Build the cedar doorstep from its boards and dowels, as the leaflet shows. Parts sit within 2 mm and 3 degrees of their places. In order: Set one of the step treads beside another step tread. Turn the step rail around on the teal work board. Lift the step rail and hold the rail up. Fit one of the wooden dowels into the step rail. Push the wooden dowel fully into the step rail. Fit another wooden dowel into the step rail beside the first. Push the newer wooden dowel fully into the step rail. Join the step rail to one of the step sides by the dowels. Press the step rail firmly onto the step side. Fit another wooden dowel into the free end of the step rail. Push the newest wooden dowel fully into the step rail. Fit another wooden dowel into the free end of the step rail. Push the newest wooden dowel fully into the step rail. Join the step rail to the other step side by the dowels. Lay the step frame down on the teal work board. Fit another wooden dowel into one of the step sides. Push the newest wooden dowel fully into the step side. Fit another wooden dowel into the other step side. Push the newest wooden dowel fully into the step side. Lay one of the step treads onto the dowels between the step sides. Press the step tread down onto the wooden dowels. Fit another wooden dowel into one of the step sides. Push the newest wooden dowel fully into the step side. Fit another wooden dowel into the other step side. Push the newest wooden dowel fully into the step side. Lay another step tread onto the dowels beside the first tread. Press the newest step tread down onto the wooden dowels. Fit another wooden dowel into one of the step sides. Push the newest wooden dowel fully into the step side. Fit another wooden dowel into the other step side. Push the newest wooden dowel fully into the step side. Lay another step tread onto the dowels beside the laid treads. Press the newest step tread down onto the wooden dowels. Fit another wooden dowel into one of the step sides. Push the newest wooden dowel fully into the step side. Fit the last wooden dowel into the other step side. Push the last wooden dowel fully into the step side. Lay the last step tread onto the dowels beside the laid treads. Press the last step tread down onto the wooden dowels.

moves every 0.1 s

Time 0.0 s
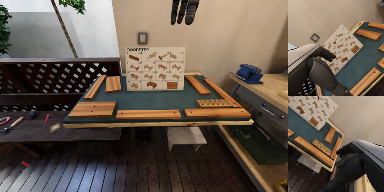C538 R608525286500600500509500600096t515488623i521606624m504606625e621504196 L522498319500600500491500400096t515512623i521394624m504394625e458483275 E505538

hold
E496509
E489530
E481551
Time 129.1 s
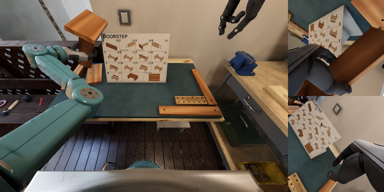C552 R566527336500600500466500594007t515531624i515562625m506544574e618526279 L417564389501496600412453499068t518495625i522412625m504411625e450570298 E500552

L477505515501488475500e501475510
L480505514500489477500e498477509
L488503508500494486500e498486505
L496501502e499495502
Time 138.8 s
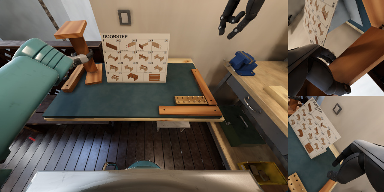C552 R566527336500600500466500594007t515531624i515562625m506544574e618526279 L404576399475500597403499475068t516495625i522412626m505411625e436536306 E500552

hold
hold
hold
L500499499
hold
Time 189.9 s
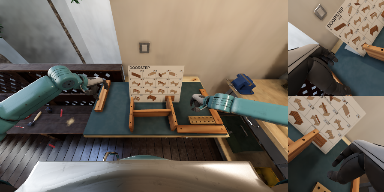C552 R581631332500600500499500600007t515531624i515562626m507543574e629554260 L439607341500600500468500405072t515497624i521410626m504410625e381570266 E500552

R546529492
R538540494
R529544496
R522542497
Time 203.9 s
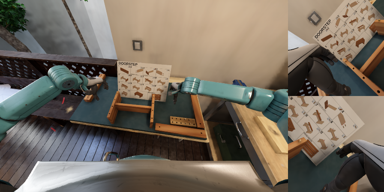C552 R549625351500600501500499600096t515488623i521606624m504607625e612560287 L439607341500600500468500405072t515497624i521410626m504410625e384570264 E500552

B489436526
B490440525
B491445523
B491450521
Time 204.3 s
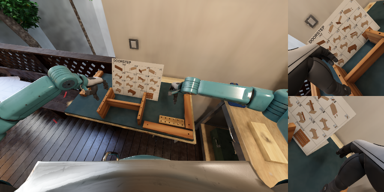C551 R549625351500600501500499600096t515488623i521606624m504607625e609560286 L439606341500600500468500405072t515497624i521410626m504410625e380570266 E500552

B492457518
B494466514
B495475510
B497484507
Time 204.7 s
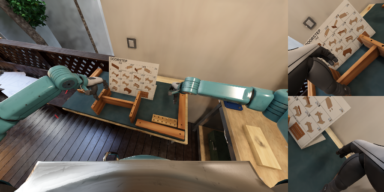C551 R549625351500600501500499600096t515488623i521606624m504607625e608560286 L439606341500600500468500405072t515497624i521410626m504410625e380570266 E500552

B499493503
hold
hold
hold
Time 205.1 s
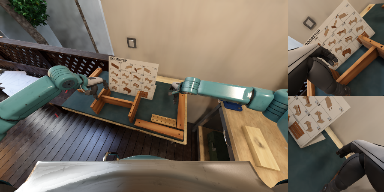C552 R549625351500600501500499600096t515488623i521606624m504607625e609560286 L439607341500600500468500405072t515497624i521410626m504410625e381570266 E500552

hold
hold
hold
hold
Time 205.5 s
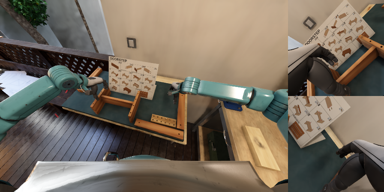C552 R549625351500600501500499600096t515488623i521606624m504607625e609560286 L439607341500600500468500405072t515497624i521410626m504410625e381570266 E500552

hold
hold
R500499500 L500499500
Re501503500 Le499504502
Re502506501 Le499507503
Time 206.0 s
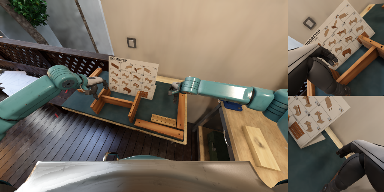C551 R549624351500600501500499600096t515488623i521606624m504607625e609560286 L439606341500600500468500405072t515497624i521410626m504410625e381570266 E500551

Re503507501 Le499509504
Re503507501 Le499509504
Re503509501 Le499511505
R500499500e504510502 L500499500e499512506
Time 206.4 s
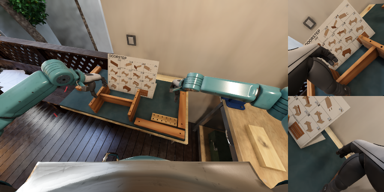C552 R549618351500600501500499600096t515488623i521606624m504607625e610557286 L439599340500600500468500405072t515497624i521410626m504410625e380568267 E500552

Re504512502 Le499513507
Re504512502 Le499514507
Re503512502 Le500514507
Re503511502 Le500513507
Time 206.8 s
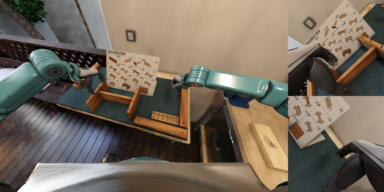C552 R549609349500600501500499600096t515488623i521606624m504607625e612553286 L439590339500600500468500405072t515497624i521410626m504410625e380565269 E500552

Re503511503 Le500512507
Re502511503 Le500513508
Re502512503 L500500500e500513508
Re502511503 Le500512508
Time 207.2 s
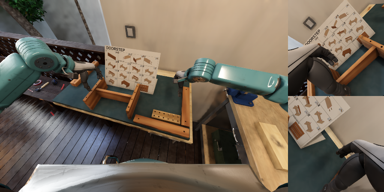C552 R549601348500600501500499600096t515488623i521606624m504607625e613550285 L439582337500600500468500405072t515497624i521410626m504410625e380562270 E500552

R500500500e502509502 Le501510507
R500501500e501507502 L500500500e501508505
R500501500e501505501 Le500506504
L500501500
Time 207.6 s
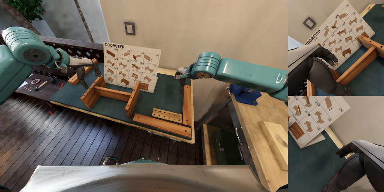C552 R549595346500600501500499600096t515488623i521606624m504607625e614547285 L439576336500600500468500405072t515497624i521410626m504410625e380560272 E500552

hold
hold
hold
hold
hold
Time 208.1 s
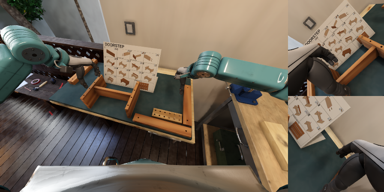C552 R549595346500600501500499600096t515488623i521606624m504607625e614547285 L439576336500600500468500405072t515497624i521410626m504410625e380560272 E500552

R501500500500499500500t500502501i500499500m500499500
R503500501500495500500t500511501i500494501m500493500
R507500501500491500500t500517501i500489501m500488500
R511501502500484500500i500485501m500487500
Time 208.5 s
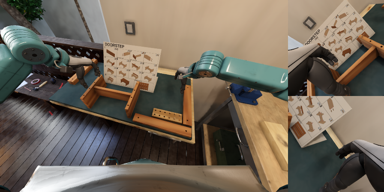C552 R551595347500600501493499600087t515498624i521600625m504600625e615547283 L439576336500600500468500405072t515497624i521410626m504410625e380560272 E500552

R515500503500479500500t500505500i500488500m500488500
R518500503500475500500t500503500i500495500m500495500
R520500503500472500500i500497500m500495500
R520500504500471500500t500507500m500500501
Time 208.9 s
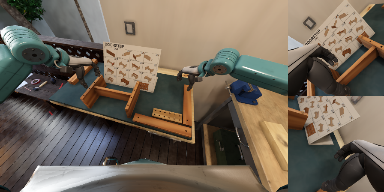C552 R558595348500600500458500591070t515505624i521589625m504590625e621545276 L439576336500600500468500405072t515497624i521410626m504410625e380560272 E500552

R520500504500471500500t500501500m500498500
R520500504500471500500
R520500504500471500500
R519501503500472499500m500499500
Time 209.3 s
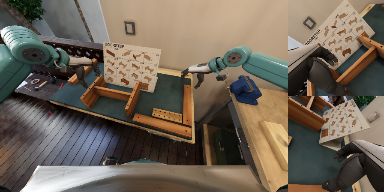C552 R567595350500600500424500565066t515507624i521587625m504588625e623545274 L439576336500600500468500405072t515497624i521410626m504410625e380560272 E500552

R518502503500473499500
R517508503500476500500
R514517502500480500500
R512532502500486499500
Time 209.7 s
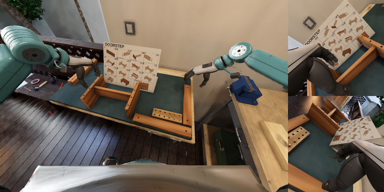C552 R574598351500600500406500535067t515506624i521587625m504587625e620548278 L439576336500600500468500405072t515497624i521410626m504410625e380560272 E500552

R510544502500492499500e491515507
R507549501500496500500e492517504
R505547501e492518504
R503537501
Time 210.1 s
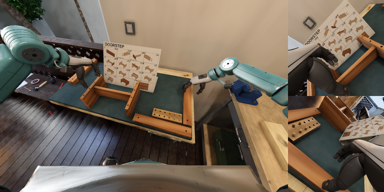C552 R577618351499600500404500528067t515506624i521587625m504587625e616556280 L439576336500600500468500405072t515497624i521410626m504410625e380560272 E500552

R502524501
R501512500
hold
hold
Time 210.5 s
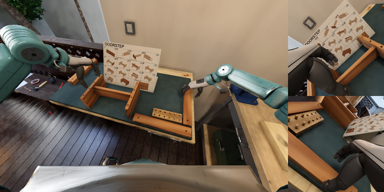C552 R578624351500600500404500528067t515506624i521587625m504587625e614558281 L439576336500600500468500405072t515497624i521410626m504410625e380560272 E500552

hold
R501508500
R501517500
R501519500
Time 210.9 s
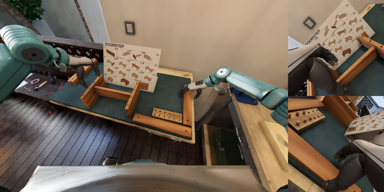C552 R578629351500600500404500528067t515506624i521587625m504587625e613560281 L439576336500600500468500405072t515497624i521410626m504410625e380560272 E500552

R501517500
R500515500
R500513500
R500507500
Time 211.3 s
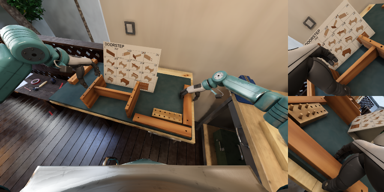C552 R578635351500600500404500528067t515506624i521587625m504587625e611564282 L439576336500600500468500405072t515497624i521410626m504410625e380560272 E500552

hold
hold
hold
Rt500506500i500495500m500494500
Rt500512500i500489500m500489500
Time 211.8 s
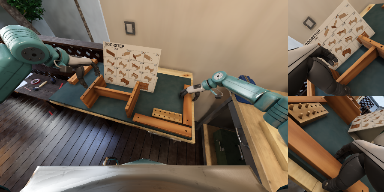C552 R578635351500600500404500528061t515509624i521585626m504585625e611564282 L439576336500600500468500405072t515497624i521410626m504410625e380560272 E500552

Rt500512500i500488500m500488500
Rt500511500i500488500m500488500
Rt500503500i500498500m500499500
Rt501515498i500493499m500497499
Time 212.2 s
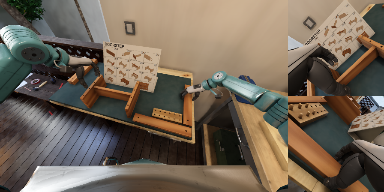C552 R578635351500600500404500528049t515514625i521577626m504577626e611564282 L439576336500600500468500405072t515497624i521410626m504410625e380560272 E500552

R501501500t502527495i499487497m500495498
Rt502529493i499483496m500492497
Rt502530492i499480495m500488497
hold
Ri500479496
Ri500480496
hold
R500494500
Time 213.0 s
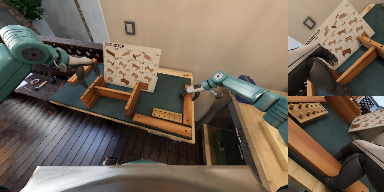C552 R578635351500600500404500528046t515516624i521577625m504577625e611564282 L439576336500600500468500405072t515497624i521410626m504410625e380560272 E500552

R500485500
R500473500
R500463500
R500454500e512476496
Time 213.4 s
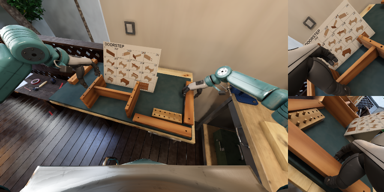C552 R578625351500600500404500528046t515516624i521577625m504577625e614559280 L439576336500600500468500405072t515497624i521410626m504410625e380560272 E500552

R500445501
R500442500499500500500
R500445500
R500455500
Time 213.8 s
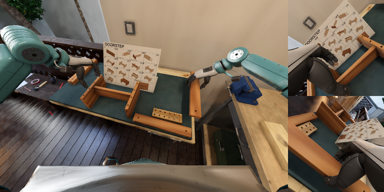C552 R578601351500600500404500528046t515516624i521577625m504577625e618549279 L439576336500600500468500405072t515497624i521410626m504410625e380560272 E500552

R500469500
R500482500
R500492500
hold
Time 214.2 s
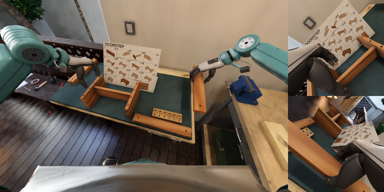C552 R578592351500600500404500528046t515516624i521577625m504577625e619546279 L439576336500600500468500405072t515497624i521410626m504410625e380560272 E500552

hold
hold
hold
R499500500e499506499
Re497514500
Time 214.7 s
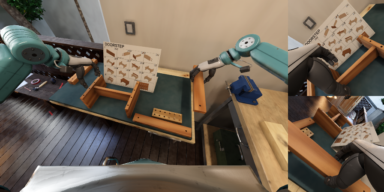C552 R578592351500600500404500528046t515516624i521577625m504577625e619547279 L439576336500600500468500405072t515497624i521410626m504410625e380560272 E500552

Re496517500
Re495517501
Re494517501
Re493517501
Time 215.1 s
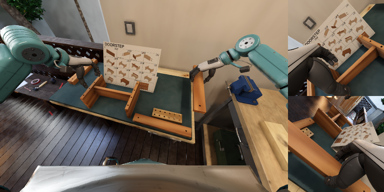C552 R578592351500600500404500528046t515516624i521577625m504577625e616554280 L439576336500600500468500405072t515497624i521410626m504410625e380560272 E500552

Re492517502
Re491518502
hold
hold
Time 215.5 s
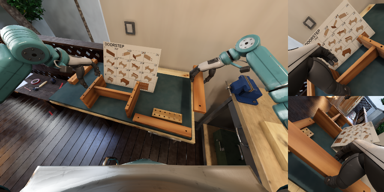C552 R578592351500600500404500528046t515516624i521577625m504577625e613561280 L439576336500600500468500405072t515497624i521410626m504410625e380560272 E500552

Re498502500
hold
hold
R494496500497503502500 L501495502497498497500
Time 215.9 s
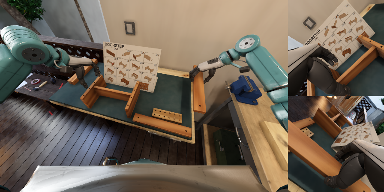C552 R578592351500600500404500528046t515516624i521577625m504577625e613562281 L439576336500600500468500405072t515497624i521410626m504410625e380560272 E500552

R486492500494507504500 L501489503494496493500
R477488500491511507500 L501482505491494488500
R470485499488514509500 L501479506488492485500
R465481498485517511500 L502480508486491482500
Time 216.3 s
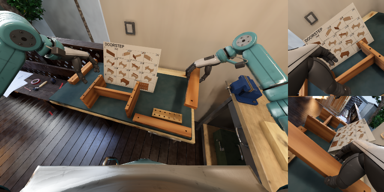C552 R569588351490599488410496542046t515516624i521577625m504577625e610562283 L440569337517598488476492403072t515497624i521410626m504410625e382558276 E500552

R461480499484518513500 L504485510484490481500
R460480499484519513500 L505492511484489480500
R460480498484519513500 L506498512484489480500
R461481497484519513500 L506502512484489480500
